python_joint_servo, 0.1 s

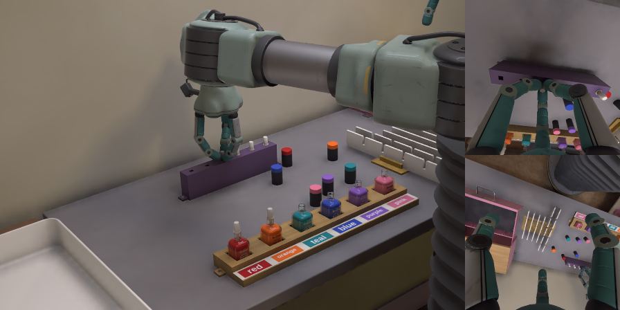R joints 109 32 -80 106 -116 131 121, 433 -130 300, 0 0 -100, 0 100 0, 142, tips 0 -82 147, 71 41 147, -71 41 147. L joints 92 34 -103 61 -112 96 -42, 624 300 68, 0 0 -100, 78 -63 0, 6, tips 0 11 146, 10 -5 145, -9 -5 146. Torso joints 305. Base. Camera -531 749 616, 85 -34 -41, -40 -91 -6
right.servo_j([1.898, 0.561, -1.392, 1.855, -2.033, 2.293, 2.104])
right.gripper.move(0.142)
right.move_thumb(0.000, -0.082, 0.147)
right.move_index(0.071, 0.041, 0.147)
right.move_middle(-0.071, 0.041, 0.147)
left.servo_j([1.597, 0.588, -1.792, 1.062, -1.960, 1.680, -0.728])
left.gripper.move(0.006)
left.move_thumb(0.000, 0.011, 0.146)
left.move_index(0.010, -0.005, 0.145)
left.move_middle(-0.009, -0.005, 0.146)
torso.move(0.305)
base.move(0.000, 0.000, 0.000)

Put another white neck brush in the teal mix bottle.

left.servo_j([1.602, 0.588, -1.792, 1.062, -1.960, 1.684, -0.730])
left.gripper.move(0.000)
left.move_thumb(0.000, 0.005, 0.143)
left.move_index(0.002, -0.001, 0.141)
left.move_middle(-0.001, 0.000, 0.141)
